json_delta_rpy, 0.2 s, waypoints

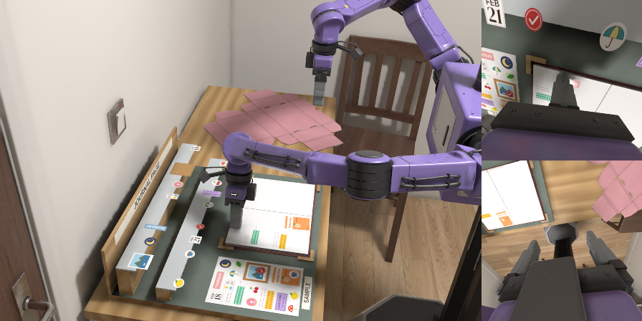R 458 -81 285, 0 0 -100, 0 -100 0, 94. L 634 240 44, 0 17 -98, 1 -98 -17, 0. Base. Camera 455 1256 919, 14 -82 -55, -98 -18 2

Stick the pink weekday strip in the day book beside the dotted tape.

{"right": {"position": {"x": 0.6, "y": 1.0, "z": -0.2}}, "left": {"position": {"x": 0.2, "y": -0.3, "z": -5.2}, "rotation": {"roll": 1.5, "pitch": 0.2, "yaw": 0.0}}}
